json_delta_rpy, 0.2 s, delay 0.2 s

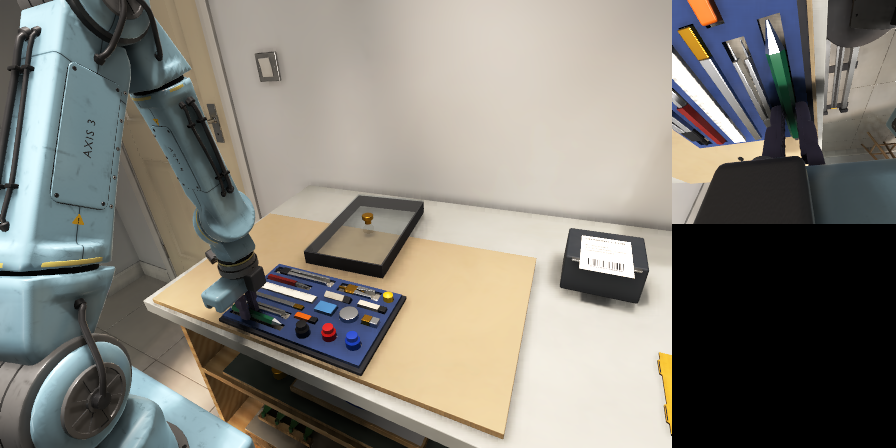R 371 67 45, 0 0 -100, -100 -2 0, 12. Base. Camera 16 -402 499, 72 50 -48, 51 -85 -12

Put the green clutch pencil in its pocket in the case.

{"arm": {"position": {"x": 0.1, "y": -0.2, "z": -1.8}, "grip": 0.00}}
